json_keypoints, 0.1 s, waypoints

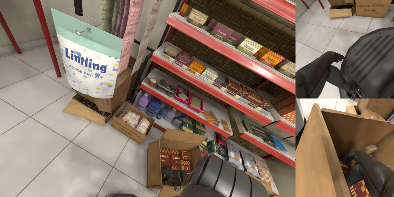R 54 -453 130, -11 23 -97, 99 0 -12, 35, tips 15 23 124, 24 73 125, 7 74 125, -10 40 60, -21 40 55. L 170 131 305, -35 -13 -93, -91 28 31, 96, tips 15 12 123, 21 -106 124, 4 -106 125, -13 -107 122, -28 -104 102. Base. Head -48 29. Camera 286 -69 1048, 30 -65 -70, -66 -67 34
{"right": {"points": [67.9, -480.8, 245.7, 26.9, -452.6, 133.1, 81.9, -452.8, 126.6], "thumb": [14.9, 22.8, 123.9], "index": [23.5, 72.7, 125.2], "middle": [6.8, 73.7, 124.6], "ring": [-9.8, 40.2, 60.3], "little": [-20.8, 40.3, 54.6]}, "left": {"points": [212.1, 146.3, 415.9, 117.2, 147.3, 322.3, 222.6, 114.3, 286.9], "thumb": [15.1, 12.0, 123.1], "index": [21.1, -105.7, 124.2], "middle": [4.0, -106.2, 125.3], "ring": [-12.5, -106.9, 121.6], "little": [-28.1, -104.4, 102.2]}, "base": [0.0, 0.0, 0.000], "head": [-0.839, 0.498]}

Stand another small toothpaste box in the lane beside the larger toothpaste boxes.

{"right": {"points": [67.3, -486.0, 249.6, 33.1, -457.9, 136.1, 74.2, -458.1, 131.3], "thumb": [20.0, 63.9, 106.8], "index": [21.7, 50.2, 118.2], "middle": [5.2, 52.4, 117.6], "ring": [-9.8, 41.2, 57.3], "little": [-21.2, 41.3, 51.3]}, "left": {"points": [212.8, 146.5, 415.4, 117.7, 147.5, 322.0, 223.0, 114.4, 286.4]}, "head": [-0.834, 0.501]}
